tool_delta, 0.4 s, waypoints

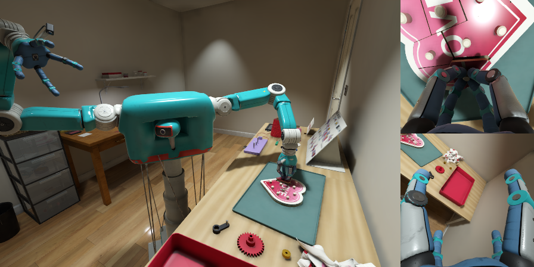R -403 -9 531, 77 53 -36, -49 12 -87, 126, tips 0 -73 123, 72 0 123, 0 72 123, -72 0 123. L 405 520 793, 1 100 0, -100 1 5, 8, tips 0 10 123, 11 0 123, 0 -11 123, -10 0 123. Base. Camera 570, -1 33 94, 100 4 0

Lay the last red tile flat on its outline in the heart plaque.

R500500500499500500500 L500502510500500500492t500494497i491500495m500508496r510500495 B500500500
